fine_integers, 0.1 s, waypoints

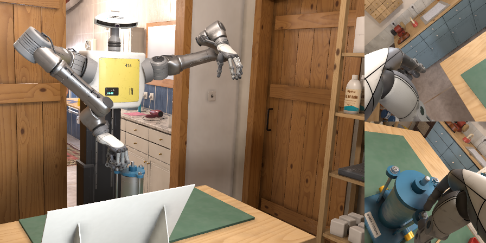R 528 -197 183, 0 0 -100, 86 51 0, 7, tips 17 34 122, 18 68 123, 7 47 79, -11 43 71. L 522 340 553, 0 0 -100, -100 0 0, 104, tips 9 10 133, 25 -112 135, 7 -113 135, -11 -113 131. Base. Camera 1878 -829 626, -81 56 -16, 56 83 4
52752,-19665,18273,15568,27279,30,718,1692,3397,12238,1817,6795,12345,692,4673,7931,-1073,4315,7078,52168,34010,55281,22200,-22201,-31,10370,877,989,13310,2489,-11247,13484,650,-11255,13532,-1135,-11324,13128,0,0,0

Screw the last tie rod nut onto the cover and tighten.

52764,-19696,18274,15684,27218,20,633,1718,3400,12195,1812,6720,12330,687,4691,7960,-1074,4304,7046,52142,34061,55284,22211,-22213,-22,10370,877,989,13310,2492,-11248,13484,652,-11254,13532,-1135,-11324,13128,7,8,6
